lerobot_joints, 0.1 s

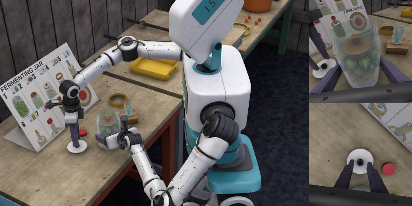R joints 90 15 -108 58 100 -75 42, 585 -126 844, 0 0 -100, 0 -100 0, 37. L joints 34 19 -67 105 27 -38 14, 447 -152 856, 43 -78 -46, -88 -48 0, 97. Torso joints 354. Base. Camera 277 1399 2129, -1 -81 -59, -100 3 -1
{"right_j1.pos": 90.5, "right_j2.pos": 15.4, "right_j3.pos": -107.7, "right_j4.pos": 58.3, "right_j5.pos": 99.7, "right_j6.pos": -75.2, "right_j7.pos": 41.7, "right_grip.pos": 29, "left_j1.pos": 34.1, "left_j2.pos": 19.1, "left_j3.pos": -66.9, "left_j4.pos": 105.3, "left_j5.pos": 26.8, "left_j6.pos": -38.4, "left_j7.pos": 14.0, "left_grip.pos": 76, "t1.pos": 354.1, "forward.pos": 0.0, "left.pos": 0.0, "turn_left.pos": 0.0}

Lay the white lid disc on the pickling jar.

{"right_j1.pos": 89.1, "right_j2.pos": 15.0, "right_j3.pos": -107.8, "right_j4.pos": 57.5, "right_j5.pos": 99.0, "right_j6.pos": -74.2, "right_j7.pos": 41.4, "right_grip.pos": 29, "left_j1.pos": 34.2, "left_j2.pos": 19.0, "left_j3.pos": -66.9, "left_j4.pos": 105.3, "left_j5.pos": 26.6, "left_j6.pos": -38.5, "left_j7.pos": 14.0, "left_grip.pos": 69, "t1.pos": 354.1, "forward.pos": -0.1, "left.pos": 0.0, "turn_left.pos": 0.0}
